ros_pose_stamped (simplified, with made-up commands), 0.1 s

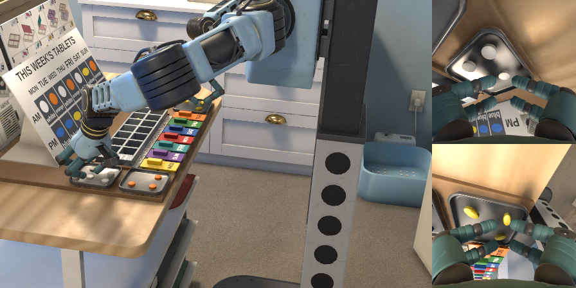R 287 -227 798, -8 27 -96, -96 -28 0, 16, tips 19 -16 109, 19 16 109, -19 16 109, -19 -16 109. L 449 239 802, 31 -24 -92, 60 80 0, 20, tips 19 18 109, 19 -18 109, -19 -18 109, -19 18 109. Base. Camera -84 1421 1492, 17 -88 -43, -98 -21 3
right_pose: {position: {x: 0.2873, y: -0.2267, z: 0.7985}, orientation: {x: -0.791, y: 0.596, z: 0.112, w: 0.084}}
right_gripper: {position: 0.0159}
right_thumb: {thumb_x: 0.0186, thumb_y: -0.0162, thumb_z: 0.1094}
right_index: {index_x: 0.0186, index_y: 0.0159, index_z: 0.1095}
right_middle: {middle_x: -0.0186, middle_y: 0.0160, middle_z: 0.1090}
right_ring: {ring_x: -0.0186, ring_y: -0.0164, ring_z: 0.1094}
left_pose: {position: {x: 0.4486, y: 0.2387, z: 0.8024}, orientation: {x: 0.308, y: 0.930, z: -0.065, w: 0.191}}
left_gripper: {position: 0.0198}
left_thumb: {thumb_x: 0.0186, thumb_y: 0.0177, thumb_z: 0.1090}
left_index: {index_x: 0.0186, index_y: -0.0182, index_z: 0.1089}
left_middle: {middle_x: -0.0186, middle_y: -0.0184, middle_z: 0.1086}
left_ring: {ring_x: -0.0186, ring_y: 0.0175, ring_z: 0.1086}
base: {forward: 0.0000, left: 0.0000, turn_left: 0.000}

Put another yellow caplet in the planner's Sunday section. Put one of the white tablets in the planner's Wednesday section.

right_pose: {position: {x: 0.2881, y: -0.2268, z: 0.7979}, orientation: {x: -0.791, y: 0.596, z: 0.111, w: 0.084}}
right_gripper: {position: 0.0093}
right_thumb: {thumb_x: 0.0186, thumb_y: -0.0112, thumb_z: 0.1094}
right_index: {index_x: 0.0186, index_y: 0.0109, index_z: 0.1095}
right_middle: {middle_x: -0.0186, middle_y: 0.0110, middle_z: 0.1090}
right_ring: {ring_x: -0.0186, ring_y: -0.0114, ring_z: 0.1094}
left_pose: {position: {x: 0.4487, y: 0.2387, z: 0.8022}, orientation: {x: 0.308, y: 0.930, z: -0.065, w: 0.191}}
left_gripper: {position: 0.0131}
left_thumb: {thumb_x: 0.0186, thumb_y: 0.0127, thumb_z: 0.1090}
left_index: {index_x: 0.0186, index_y: -0.0132, index_z: 0.1089}
left_middle: {middle_x: -0.0186, middle_y: -0.0144, middle_z: 0.1086}
left_ring: {ring_x: -0.0186, ring_y: 0.0125, ring_z: 0.1086}
base: {forward: 0.0000, left: 0.0001, turn_left: 0.000}
